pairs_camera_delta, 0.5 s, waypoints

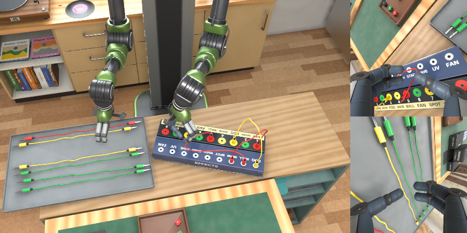R -287 96 1389, -11 95 30, -2 30 -95, 18, tips 0 -18 129, 12 17 131, -12 17 131. L 35 87 1315, 16 88 45, -71 -21 67, 18, tips 0 18 130, 12 -17 130, -12 -16 130. Base. Camera 1269, 0 -59 -81

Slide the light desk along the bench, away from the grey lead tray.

R: position x=+142 y=-30 z=+34 rotation rx=+1.7 ry=+11.3 rz=-1.4 grip=+1 thumb thumb_x=+0 thumb_y=+0 thumb_z=+0 index index_x=+0 index_y=+0 index_z=+0 middle middle_x=+0 middle_y=+0 middle_z=+0 | L: position x=+54 y=+64 z=-12 rotation rx=+18.1 ry=-31.0 rz=-12.3 grip=+1 thumb thumb_x=+0 thumb_y=+0 thumb_z=+0 index index_x=+0 index_y=+0 index_z=+0 middle middle_x=+0 middle_y=+0 middle_z=+0 | base forward=+0 left=+0 turn_left=+0.0
